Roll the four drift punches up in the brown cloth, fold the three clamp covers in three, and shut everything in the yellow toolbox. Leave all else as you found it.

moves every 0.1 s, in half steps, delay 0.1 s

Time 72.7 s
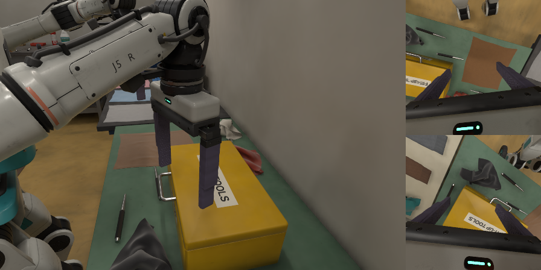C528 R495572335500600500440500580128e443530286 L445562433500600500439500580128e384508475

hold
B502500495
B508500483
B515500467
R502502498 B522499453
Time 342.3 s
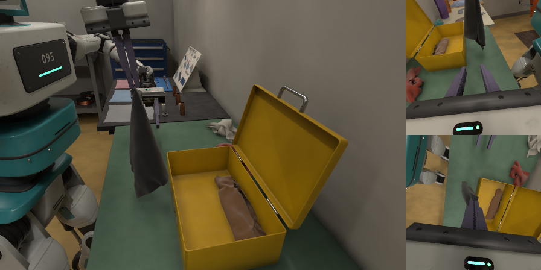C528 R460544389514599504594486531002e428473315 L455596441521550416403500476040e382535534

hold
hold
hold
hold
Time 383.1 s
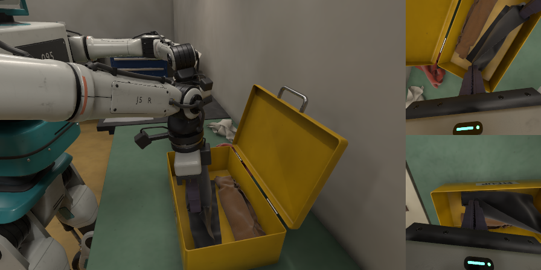C528 R500605351511599503494498600002e447516295 L501594403519598496435510425002e456531474

R505484497500490498500 L496480497
R507474495499486494500 L495470495
R511466496499484494500 L493464495
R513462496499482494500 L495460495
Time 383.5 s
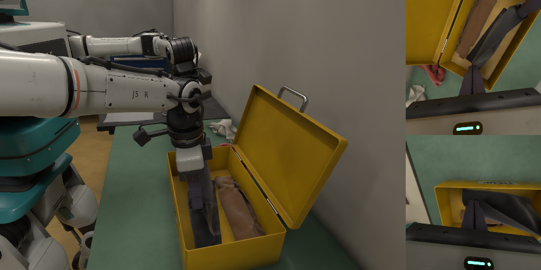C528 R501601351513599503486499599002e446515293 L500589403519598496435510425002e456529474

R515460496499484494500 L497458493
R519460497499490496500 L499458494
R520462499498494498500 L501458496
R524462502e502482512 L506462499500500498500e497474495
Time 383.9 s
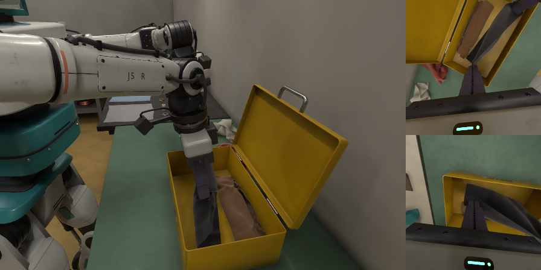C528 R505592350517599504476500597002e444513292 L499580401519598496435510425002e456525472

R526464502e505480519 L514464500
R528466504 L518464503501500496500
R532466505 L522466503501500494500
R534466505 L524468504501500494500
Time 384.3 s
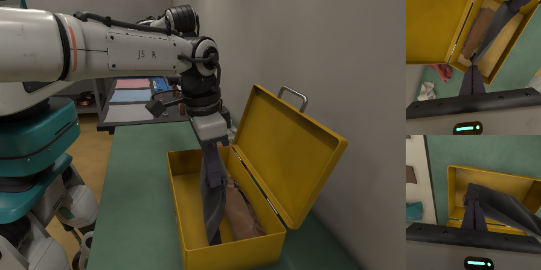C528 R511584351517599504476500597002e445509296 L502572402521598497435512425002e456520471

R534468505 L524466504501498494500
R533468507 L524466504501498494500
R533468507 L525468506501500494500
R533468509 L525470508501500494500
